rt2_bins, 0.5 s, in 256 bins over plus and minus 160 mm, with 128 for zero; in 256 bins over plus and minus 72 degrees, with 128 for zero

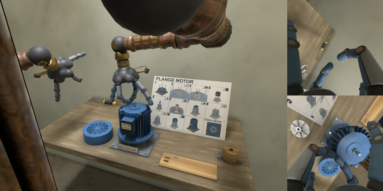R 582 58 192, -7 -16 -98, -98 20 4, 3, tips 0 -11 163, 126 0 172, 1 12 163, -125 0 172. L 581 410 289, 78 26 -57, -6 94 34, 24, tips 0 22 163, 144 0 160, 0 -22 163, -146 0 157. Base. Camera -138 -316 569, 85 35 -39, 37 -93 -2

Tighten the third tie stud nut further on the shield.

0 128 128 128 128 128 126 255 128 130 126 126 128 130 128 126 125 129 128 129 128 128 128 128 128 128 223 128 128 128 128 128 128 128 128 128 128 128 128 128 128 128
